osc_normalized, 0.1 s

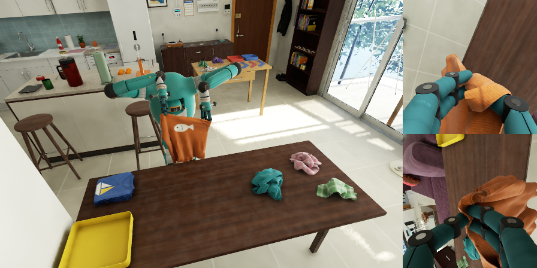R 506 -66 366, 71 -1 -71, -71 0 -71, 0, tips 0 -9 146, 12 4 147, -12 5 147. L 492 189 244, 26 0 -97, 91 34 24, 0, tips 0 8 146, 12 -5 148, -12 -5 148. Base. Camera 1598 -46 959, -81 14 -58, 20 98 -5

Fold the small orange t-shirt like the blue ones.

[0.000, 0.000, 0.000, 0.000, 0.000, 0.000, 1.00, 0.000, 0.000, 0.000, 0.000, 0.000, 0.000, 0.000, 0.000, 0.000, -0.002, 0.003, -0.001, 0.000, 0.000, 0.000, 1.00, 0.000, 0.000, 0.000, 0.000, 0.000, 0.000, 0.000, 0.000, 0.000, 0.000, 0.000, 0.000]
